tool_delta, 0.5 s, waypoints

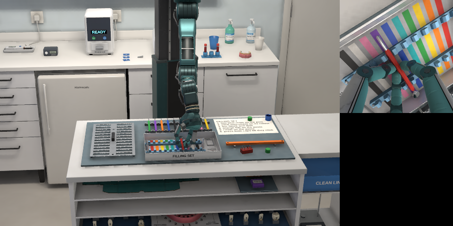R 64 1106 2126, -25 97 -2, -55 -12 83, 7, tips 0 -10 151, 14 8 154, -9 5 151. Base. Camera 1139, 0 41 91, 100 0 0

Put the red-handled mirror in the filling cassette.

R513507484499501500493t500504499i484491491m502499499 B500500500
